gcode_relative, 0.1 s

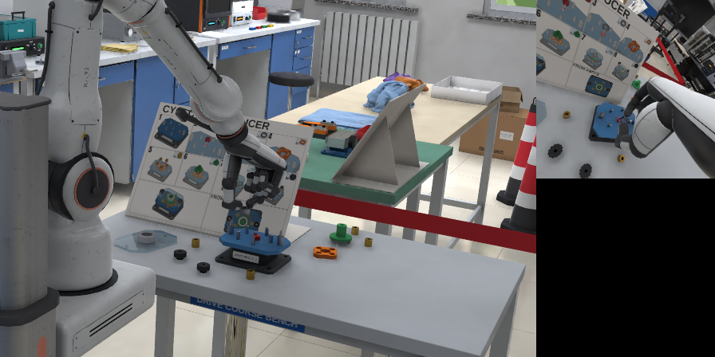R 521 -132 970, -1 1 -100, 94 -35 -1, 7, tips 25 45 155, 25 83 157, 9 64 89, -14 61 80, -31 59 72. Base. Camera -1169 -852 1565, 89 36 -27, 39 -92 7

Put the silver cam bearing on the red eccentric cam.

G91 G1 X3.5 Y-3.5 Z1.7 A0.1 B0.0 C-2.5 S0.0
M100 (index) 0.0 -1.0 0.0
